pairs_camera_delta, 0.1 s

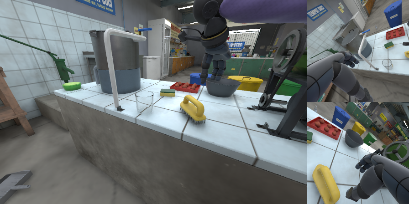R 198 -84 373, 0 91 40, 83 -22 51, 58, tips 17 4 106, 26 77 107, 7 77 107. L -117 -289 133, 0 91 40, 28 39 -88, 83, tips 17 11 104, 26 -92 107, 7 -92 107. Camera 249, 0 -91 -41

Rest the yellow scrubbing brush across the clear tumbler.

R: position x=-15 y=+12 z=+21 rotation rx=-0.1 ry=+8.7 rz=+3.9 grip=+1 thumb thumb_x=+0 thumb_y=+0 thumb_z=+0 index index_x=+0 index_y=+0 index_z=+0 middle middle_x=+0 middle_y=-1 middle_z=+0 | L: position x=+0 y=+0 z=+0 rotation rx=+0.1 ry=+0.0 rz=+0.0
